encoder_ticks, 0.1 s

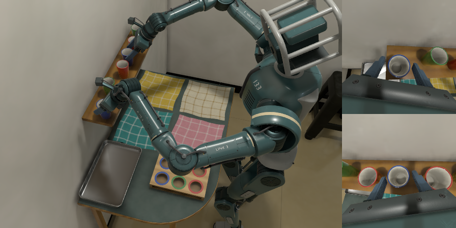R joints 117 24 -123 74 98 -44 35, 681 -130 1149, 61 17 -77, 27 -96 1, 69. L joints 86 36 -71 79 63 -71 32, 673 190 1150, 64 -12 -76, -19 -98 0, 74. Torso joints 464. Base. Camera 239 876 2064, 14 -61 -78, -97 -26 2
3377,2320,650,2885,3160,1551,2447,69,3031,2455,1236,2948,2766,1242,2407,74,464,0,0,2048

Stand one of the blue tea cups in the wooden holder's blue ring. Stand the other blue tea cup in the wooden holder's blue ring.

3355,2308,653,2860,3156,1559,2440,69,3018,2452,1233,2944,2756,1256,2409,74,464,0,0,2048
